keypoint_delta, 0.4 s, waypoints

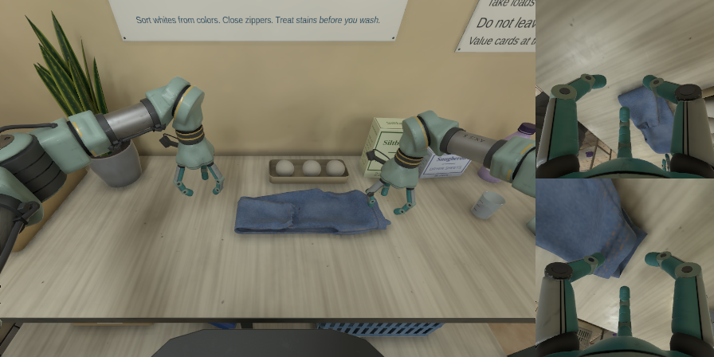R 342 527 480, -4 100 0, 99 3 16, 65, tips 0 -40 147, 35 20 147, -35 20 147. L -173 451 469, 0 100 0, -9 0 100, 60, tips 0 38 147, 33 -19 147, -33 -19 147. Base. Head 0 42. Camera 1449, 0 67 74, 100 0 0

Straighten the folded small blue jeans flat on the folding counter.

R502546501491498499500501500t500500500i500500500m500500500 L500500500500500505500500496t500500500i500500500m500500500 B500500500
